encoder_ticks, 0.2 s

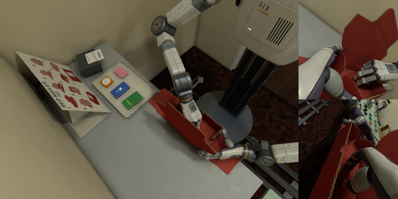R joints 34 36 -65 109 50 -52 -26, 437 -26 838, 21 0 -98, 12 99 3, 24, tips 14 28 124, 23 64 124, 6 69 125, -9 41 64, -21 40 58. L joints 12 48 -59 92 15 28 106, 437 88 870, -3 -100 -9, -100 3 -4, 96, tips 14 30 112, 21 -125 111, 4 -123 114, -12 -121 113, -28 -117 93. Torso joints 765. Base. Camera 760 143 1725, -27 -39 -88, -74 67 -8
2433,2453,1313,3285,2619,1458,1749,24,14,28,124,23,64,124,6,69,125,-9,41,64,-21,40,58,2190,2590,1382,3098,2222,2367,3258,96,14,30,112,21,-125,111,4,-123,114,-12,-121,113,-28,-117,93,765,0,0,2048

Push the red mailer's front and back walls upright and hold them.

2430,2451,1307,3267,2620,1462,1739,28,15,26,124,24,69,125,6,69,125,-9,41,65,-21,40,58,2186,2576,1378,3077,2230,2385,3269,96,15,27,113,21,-123,112,4,-122,114,-12,-120,114,-28,-118,91,764,0,0,2048
